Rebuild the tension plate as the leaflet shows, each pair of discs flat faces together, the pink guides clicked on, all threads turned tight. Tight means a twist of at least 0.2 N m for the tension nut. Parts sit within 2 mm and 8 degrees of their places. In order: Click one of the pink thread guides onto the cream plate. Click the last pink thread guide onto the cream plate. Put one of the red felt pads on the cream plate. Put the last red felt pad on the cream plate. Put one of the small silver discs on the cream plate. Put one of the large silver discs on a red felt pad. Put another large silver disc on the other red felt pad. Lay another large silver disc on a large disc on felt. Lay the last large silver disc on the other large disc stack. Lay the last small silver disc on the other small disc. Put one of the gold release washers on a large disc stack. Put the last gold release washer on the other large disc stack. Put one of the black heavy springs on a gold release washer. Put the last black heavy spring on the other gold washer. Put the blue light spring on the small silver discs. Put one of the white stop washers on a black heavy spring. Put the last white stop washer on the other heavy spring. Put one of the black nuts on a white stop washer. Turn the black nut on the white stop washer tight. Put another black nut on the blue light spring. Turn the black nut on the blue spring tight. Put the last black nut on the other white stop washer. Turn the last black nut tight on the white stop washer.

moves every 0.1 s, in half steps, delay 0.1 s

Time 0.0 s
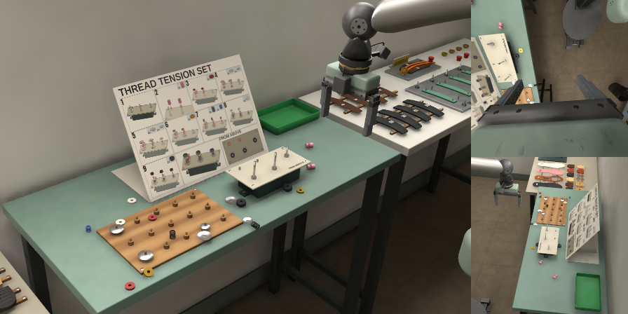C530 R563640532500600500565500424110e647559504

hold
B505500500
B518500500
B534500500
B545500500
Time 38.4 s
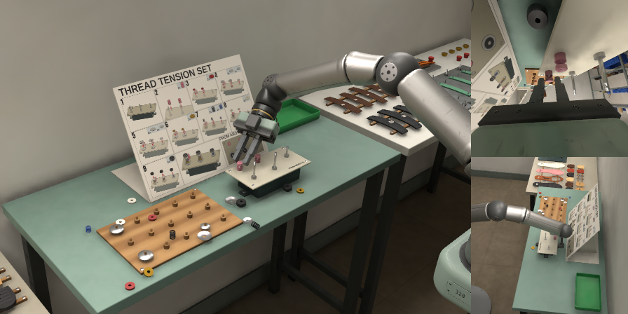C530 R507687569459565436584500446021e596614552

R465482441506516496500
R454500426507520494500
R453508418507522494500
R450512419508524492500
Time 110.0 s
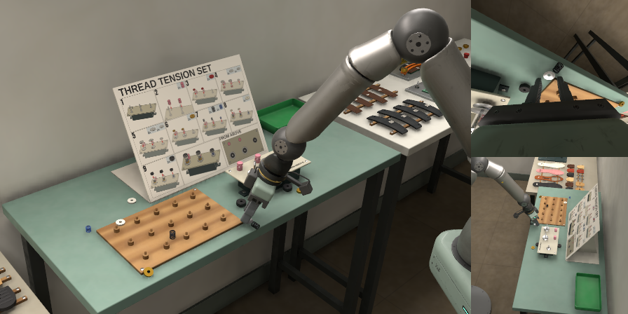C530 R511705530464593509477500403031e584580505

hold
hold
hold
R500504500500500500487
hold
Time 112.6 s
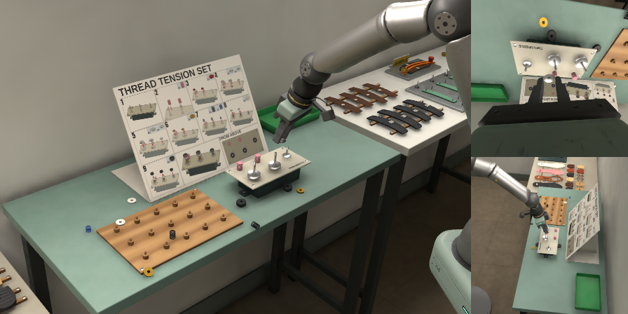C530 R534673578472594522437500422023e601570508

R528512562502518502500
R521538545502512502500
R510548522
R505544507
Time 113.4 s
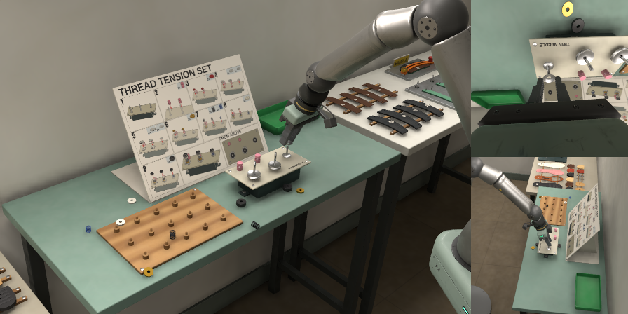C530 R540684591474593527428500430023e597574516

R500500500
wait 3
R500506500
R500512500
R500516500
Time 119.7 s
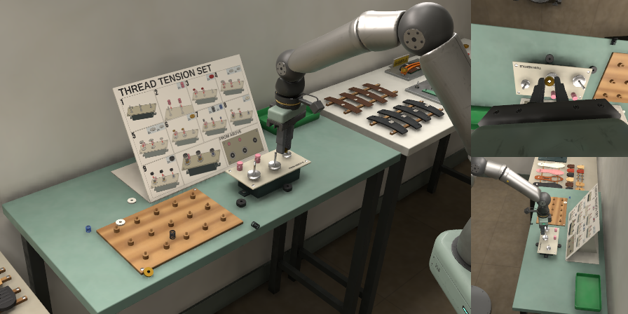C530 R533678571500600500438500422019e588579512

R483506507
R494508501
R500506500
hold
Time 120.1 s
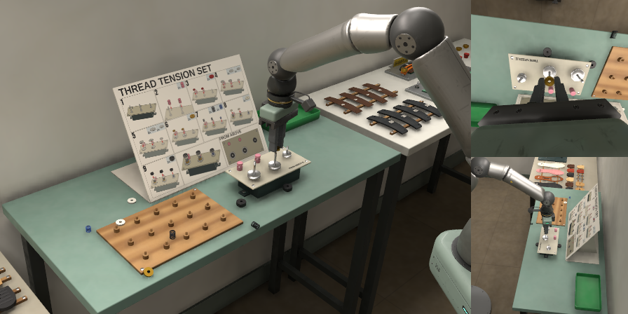C530 R531679572500600500438500422019e586581513

R500502500
hold
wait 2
R500506500
R500512500
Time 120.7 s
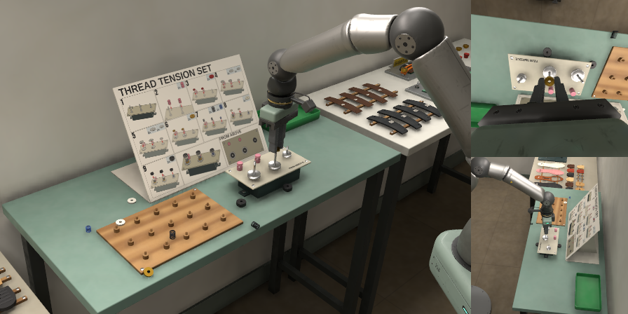C530 R531680572500600500438500421019e586581513

R500514500
R500512500
R500508500
hold
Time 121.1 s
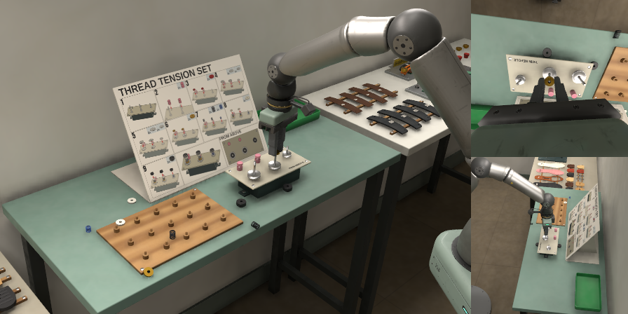C530 R531683572500600500438500421019e585582514

hold
hold
R500512500
R500524500
R500530500
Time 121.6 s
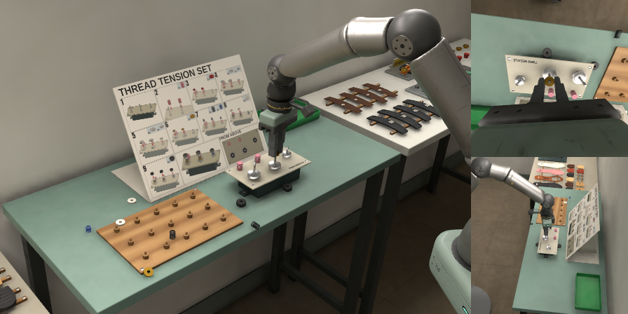C530 R531685572500600500438500421019e584583514

R500528500
R500520500
R500512500500500500510
R500504500500500500506
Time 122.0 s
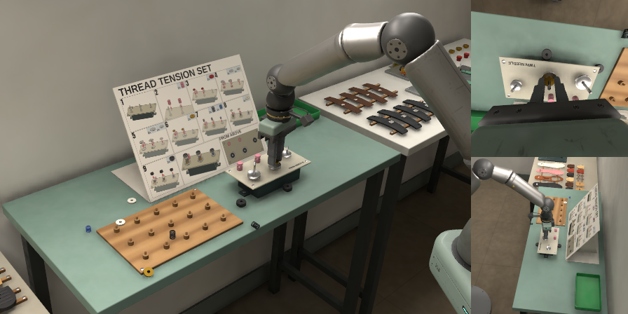C530 R531690572500600500438500421020e583584515

hold
hold
hold
hold
R500480502
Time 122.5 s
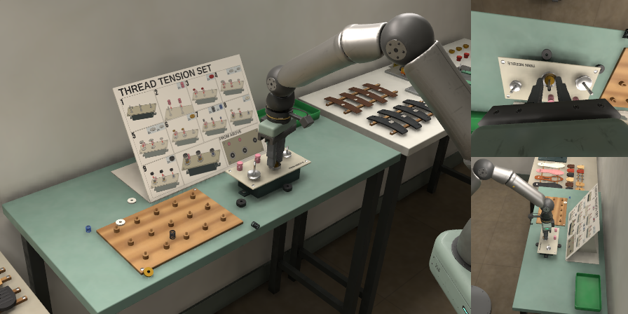C530 R531690572500600500438500421025e583584515

R500456500
R497438494500500502500
R487436484503500504500
R471462463505502505500
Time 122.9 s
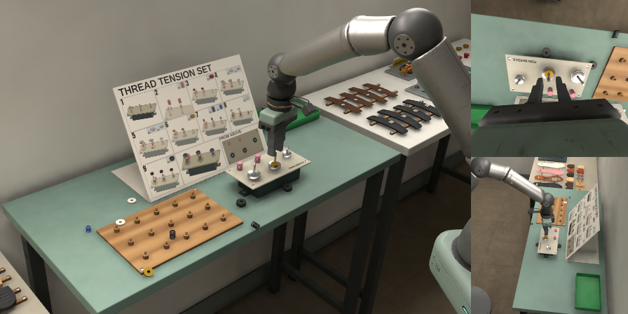C530 R530680572499600501438500422025e586581513

R452492442505504507500
R442508430508504511500
R436514423510504512500
R436516421510504510500
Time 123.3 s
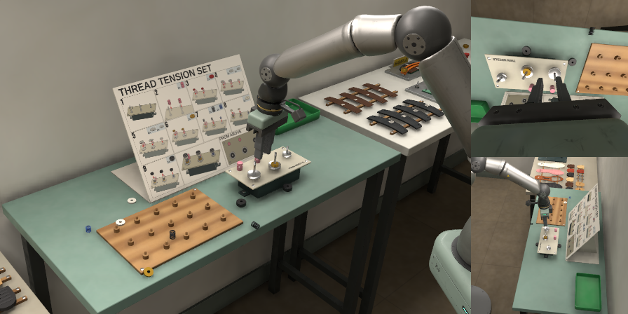C530 R518679556491599507436500423025e586578503

R434518421508504511500
R436518421509504513500
R436516421510504512500
R436516421510506512500
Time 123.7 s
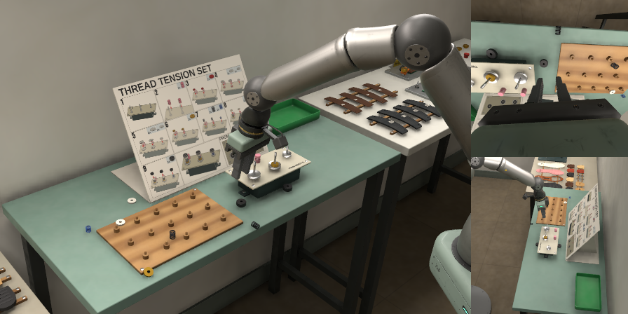C530 R503682539483597515433500426025e581580492

R434516421510506510500
R434516421510504510500
R436516421510504512500
R436516423510504512500
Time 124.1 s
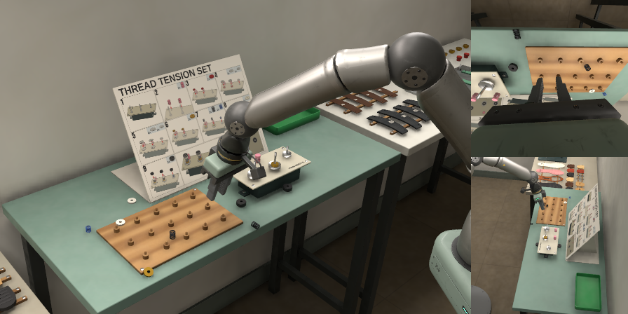C530 R489686521476594523430500428025e576585478

R436518421510504510500
R434518421510504510500
R436516421512504512500
R436516423512504512500
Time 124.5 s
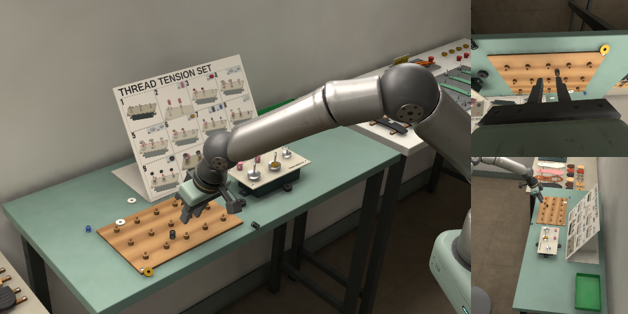C530 R476689506470591531428500430025e571592467

R436516421510504510500
R436516423510504510500
R439516428510504510503
R455518444508502509500
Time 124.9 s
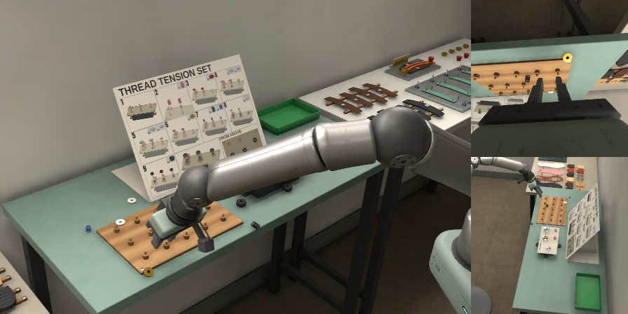C530 R462693488465585539426500433025e566605453

R471518465505502505500
R487516486
R495516497
R500508500
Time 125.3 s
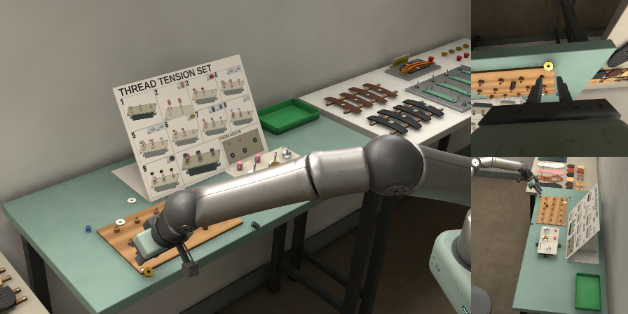C530 R457697482463583542425500434028e563615448

hold
hold
hold
hold
R500512500500492500500
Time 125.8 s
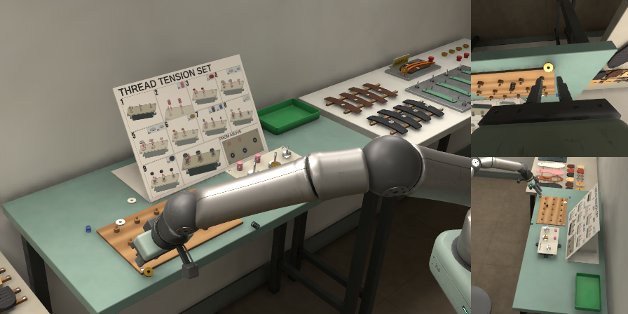C530 R457697482463583542425500434028e562616448

R500524500502486500500
R500530500502490500500
R502530500500494500500
R500524500
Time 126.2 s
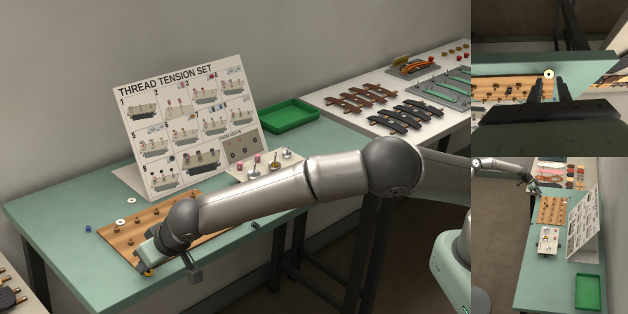C530 R457702482460582540430500429028e562616448

R500514500
hold
hold
R500500500500500500486
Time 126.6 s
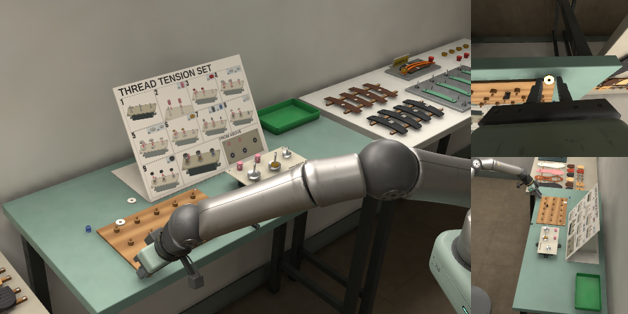C530 R457705482459582540430500428028e562618448

hold
hold
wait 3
R503484504
R508468511498498498500
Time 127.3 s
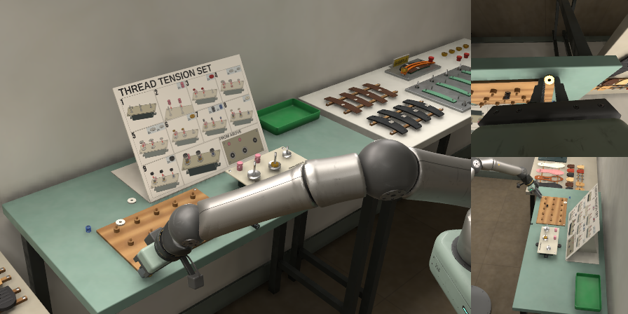C530 R457705482459582540430500428019e562617448

R524464530495498495500
R539470554492496491500e515442536
R550474568490494490500
R555478575490494488500
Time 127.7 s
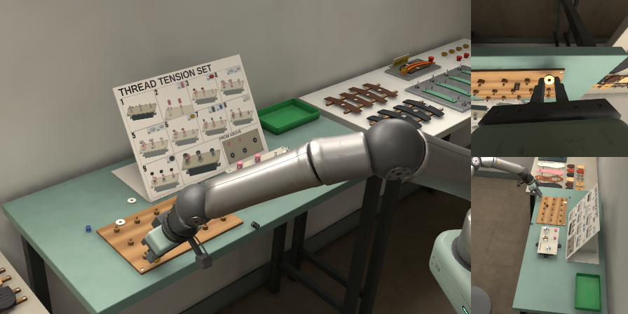C530 R462698488461585536432500427019e564608452

R557478577490494488500
R557478577490494488500
R557476577490494488500
R557476577489494486500
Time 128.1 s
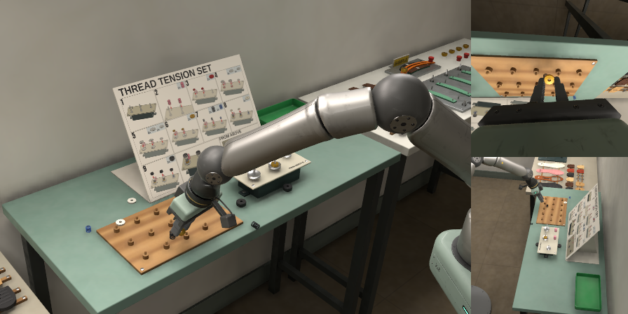C530 R476693507468591526436500423019e570592472

R557476577489494486500
R557478577491494487500
R558478579491494487500
R557478577490494488500
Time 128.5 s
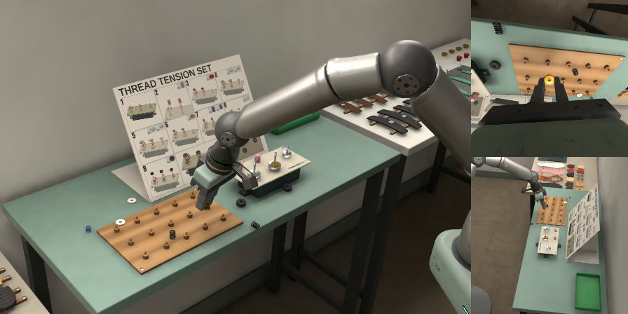C530 R487688522475595519439500421019e574586483

R557478577489494486500
R557478577491494485500
R555476577491494487500
R557478577491494487500
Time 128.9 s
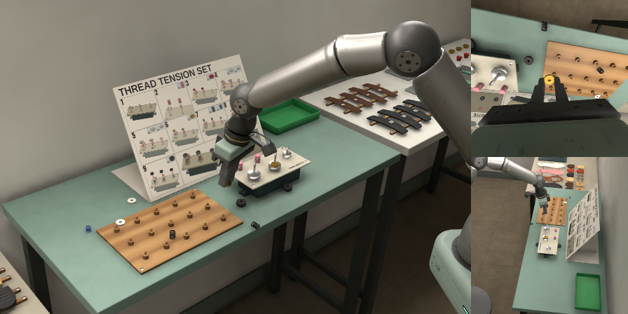C530 R501682541486598510444500417019e580581499

R557478575491494485500
R552480571493494487500
R541490557494496489500
R528500538497496493500
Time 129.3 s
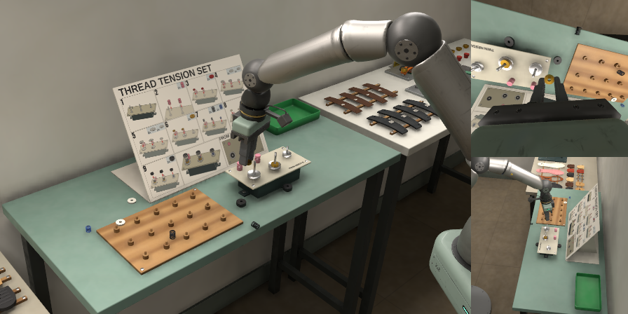C530 R512678555494600504447500415019e583581506

R514508518
R505510505
R500508500
hold
